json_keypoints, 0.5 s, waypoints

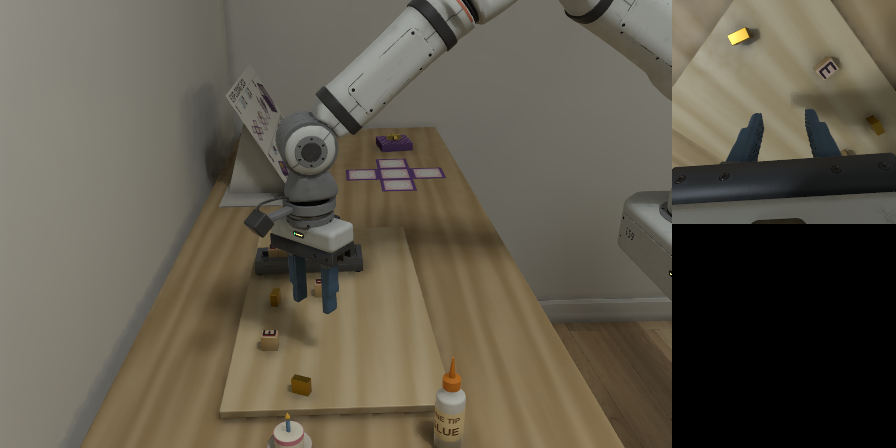R 686 131 102, -1 -1 -100, 78 -63 0, 44. Base. Camera 644 884 543, 1 -92 -40, -100 0 -2
{"arm": {"points": [686.7, 132.2, 222.1, 660.8, 151.5, 102.2, 710.5, 111.4, 102.1]}, "base": [0.0, 0.0, 0.000]}

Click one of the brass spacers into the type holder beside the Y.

{"arm": {"points": [701.0, 218.7, 188.0, 670.7, 230.9, 68.2, 729.7, 206.3, 67.8]}, "base": [0.2, 0.0, 0.000]}
